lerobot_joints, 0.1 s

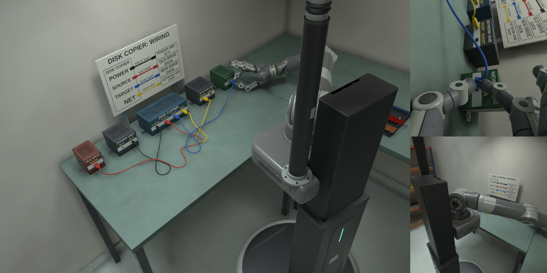R joints 55 92 39 50 9 88 -135, 735 -197 60, 48 85 -19, 34 2 94, 4, tips 0 -16 176, 30 95 176, 0 11 178, -30 95 176. Torso joints 841. Base. Camera -544 704 1082, 66 -35 -67, -53 -84 -9
{"j1.pos": 55.5, "j2.pos": 91.7, "j3.pos": 39.4, "j4.pos": 49.9, "j5.pos": 9.3, "j6.pos": 87.9, "j7.pos": -135.2, "grip.pos": 3, "thumb_x.pos": 0.0, "thumb_y.pos": -16.3, "thumb_z.pos": 175.6, "index_x.pos": 30.3, "index_y.pos": 95.3, "index_z.pos": 176.3, "middle_x.pos": 0.0, "middle_y.pos": 11.5, "middle_z.pos": 178.1, "ring_x.pos": -30.3, "ring_y.pos": 94.7, "ring_z.pos": 176.4, "t1.pos": 841.0, "forward.pos": 0.0, "left.pos": 0.0, "turn_left.pos": 0.0}

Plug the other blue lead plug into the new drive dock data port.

{"j1.pos": 54.7, "j2.pos": 92.5, "j3.pos": 39.4, "j4.pos": 48.1, "j5.pos": 9.0, "j6.pos": 88.9, "j7.pos": -135.2, "grip.pos": 0, "thumb_x.pos": 0.0, "thumb_y.pos": -11.4, "thumb_z.pos": 174.0, "index_x.pos": 30.3, "index_y.pos": 95.2, "index_z.pos": 176.4, "middle_x.pos": 0.0, "middle_y.pos": 3.0, "middle_z.pos": 174.7, "ring_x.pos": -30.3, "ring_y.pos": 94.6, "ring_z.pos": 176.5, "t1.pos": 841.0, "forward.pos": 0.0, "left.pos": 0.0, "turn_left.pos": 0.0}
